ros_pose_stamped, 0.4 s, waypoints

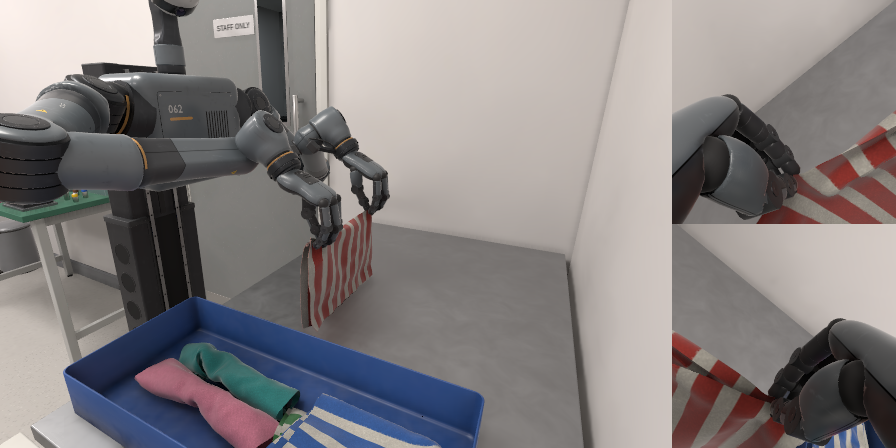R 490 -60 1007, 6 0 -100, 100 2 6, 0, tips 17 44 121, 24 58 125, 6 57 124, -13 52 121. L 489 156 1011, 6 0 -100, -100 -1 -6, 0, tips 16 -45 122, 24 -57 125, 6 -56 124, -13 -51 121. Base. Camera 834 -623 1260, -46 83 -32, 87 49 0
right_pose: {position: {x: 0.4904, y: -0.0605, z: 1.0073}, orientation: {x: 0.700, y: 0.713, z: 0.021, w: 0.022}}
right_gripper: {position: 0.0000}
right_thumb: {thumb_x: 0.0171, thumb_y: 0.0444, thumb_z: 0.1211}
right_index: {index_x: 0.0245, index_y: 0.0576, index_z: 0.1245}
right_middle: {middle_x: 0.0056, middle_y: 0.0566, middle_z: 0.1239}
right_ring: {ring_x: -0.0130, ring_y: 0.0522, ring_z: 0.1214}
left_pose: {position: {x: 0.4892, y: 0.1563, z: 1.0106}, orientation: {x: -0.710, y: 0.704, z: -0.022, w: 0.022}}
left_gripper: {position: 0.0000}
left_thumb: {thumb_x: 0.0163, thumb_y: -0.0448, thumb_z: 0.1216}
left_index: {index_x: 0.0244, index_y: -0.0570, index_z: 0.1247}
left_middle: {middle_x: 0.0056, middle_y: -0.0560, middle_z: 0.1240}
left_ring: {ring_x: -0.0129, ring_y: -0.0511, ring_z: 0.1208}
base: {forward: 0.0000, left: 0.0000, turn_left: 0.000}

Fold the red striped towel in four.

right_pose: {position: {x: 0.4675, y: -0.0608, z: 1.0275}, orientation: {x: 0.700, y: 0.713, z: 0.024, w: 0.025}}
right_thumb: {thumb_x: 0.0201, thumb_y: 0.0617, thumb_z: 0.1129}
right_index: {index_x: 0.0235, index_y: 0.0438, index_z: 0.1193}
right_middle: {middle_x: 0.0056, middle_y: 0.0504, middle_z: 0.1208}
right_ring: {ring_x: -0.0132, ring_y: 0.0526, ring_z: 0.1214}
left_pose: {position: {x: 0.4670, y: 0.1562, z: 1.0308}, orientation: {x: -0.710, y: 0.703, z: -0.028, w: 0.025}}
left_thumb: {thumb_x: 0.0203, thumb_y: -0.0637, thumb_z: 0.1125}
left_index: {index_x: 0.0234, index_y: -0.0418, index_z: 0.1186}
left_middle: {middle_x: 0.0056, middle_y: -0.0497, middle_z: 0.1212}
left_ring: {ring_x: -0.0130, ring_y: -0.0510, ring_z: 0.1208}
base: {forward: 0.0001, left: 0.0000, turn_left: 0.000}
